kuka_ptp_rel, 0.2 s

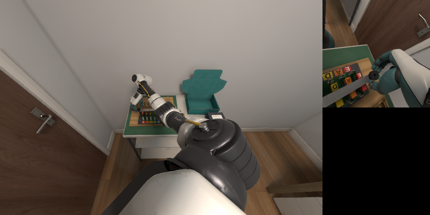R joints 42 22 55 54 -101 -89, 526 -329 125, 0 0 -100, 12 99 0, 26, tips 15 26 124, 24 67 125, 6 67 125, -10 40 66, -21 39 60. Torso joints 456. Base. Head -47 49. Camera 45 -62 753, 44 -48 -76, -74 -68 0

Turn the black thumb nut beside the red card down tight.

PTP_REL {A1 -0.35, A2 0.11, A3 0.37, A4 0.25, A5 0.63, A6 0.94}
GRIP(17.3)
SET_thumb({thumb_x 0.3, thumb_y 4.9, thumb_z 0.0})
SET_index({index_x 0.0, index_y -4.0, index_z 0.0})
SET_middle({middle_x 1.0, middle_y -4.9, middle_z 0.0})
